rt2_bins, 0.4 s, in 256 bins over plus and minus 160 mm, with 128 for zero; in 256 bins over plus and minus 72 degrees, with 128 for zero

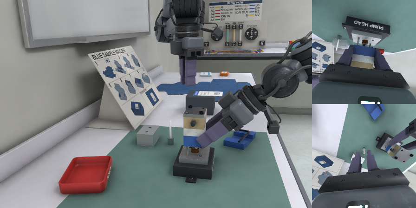R 338 -160 191, 0 0 -100, 76 65 0, 21. L 475 -86 86, 7 -75 -66, 100 9 0, 60. Camera 1101 21 340, -90 -33 -27, -34 94 -4

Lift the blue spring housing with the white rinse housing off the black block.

0 128 128 128 128 128 128 199 128 129 168 128 128 128 120
